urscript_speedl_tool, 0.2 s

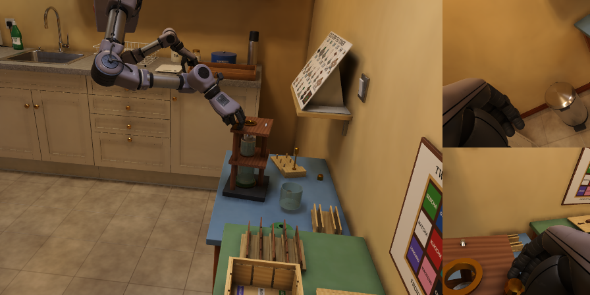R 82 486 1331, 31 90 30, 69 0 -72, 18, tips 15 31 123, 22 64 124, 5 65 124, -11 40 61, -27 38 56. L -152 472 2084, 1 100 5, -99 2 -17, 31, tips 15 -24 125, 23 -70 125, 5 -69 125, -11 -40 66, -27 -37 59. Base. Camera 792, 2 40 91, 100 -5 0

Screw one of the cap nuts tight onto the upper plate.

speedl(in_tool([-0.002, 0.001, -0.001, -0.08, 0.00, 0.15]), a=5) # right
rq_move(248) # right
set_thumb([0.009, 0.049, -0.039]) # right
set_index([0.000, -0.025, -0.015]) # right
set_middle([0.000, -0.025, -0.019]) # right
set_ring([0.000, 0.000, -0.009]) # right
set_little([0.000, 0.001, -0.005]) # right
speedl(in_tool([0.000, 0.000, 0.000, 0.00, 0.00, 0.00]), a=5) # left
rq_move(173) # left
set_thumb([0.000, 0.000, 0.000]) # left
set_index([0.000, 0.000, 0.000]) # left
set_middle([0.000, 0.000, 0.000]) # left
set_ring([0.000, 0.000, 0.000]) # left
set_little([0.000, 0.000, 0.000]) # left
set_base([0.000, 0.000, 0.00])
